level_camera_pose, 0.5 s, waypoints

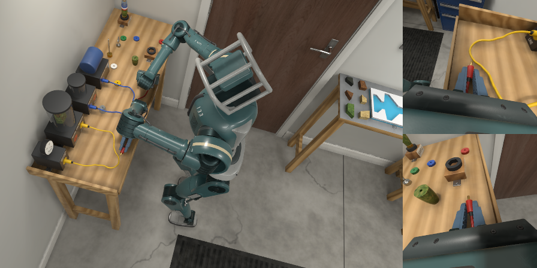R -9 1442 1157, 11 61 79, 99 0 -13, 14. L -100 1442 698, -25 63 -73, -94 1 33, 14. Base. Camera 2318, 16 86 48, 98 -18 0
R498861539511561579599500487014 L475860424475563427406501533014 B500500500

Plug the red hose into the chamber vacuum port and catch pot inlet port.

R493846535494561579600500508000 L470846421460563434414501552000
